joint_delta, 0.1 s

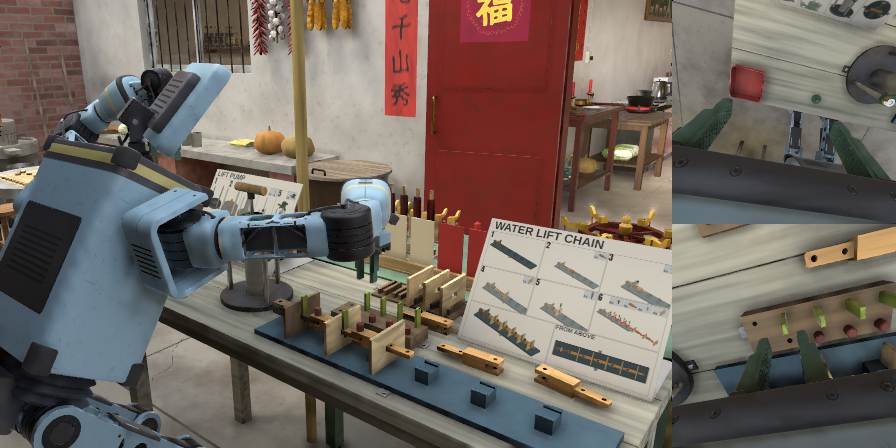R joints 136 67 -102 103 95 -90 36, 499 -388 110, -1 0 -100, 0 -100 0, 30. L joints 161 54 -84 108 -54 115 -116, 390 270 367, 0 0 -100, 0 -100 0, 110. Torso joints 320. Base. Camera -575 -1212 648, 73 62 -29, 65 -76 -2

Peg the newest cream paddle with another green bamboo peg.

R487500498502491516501500 L500500500500500500499500 B500500500
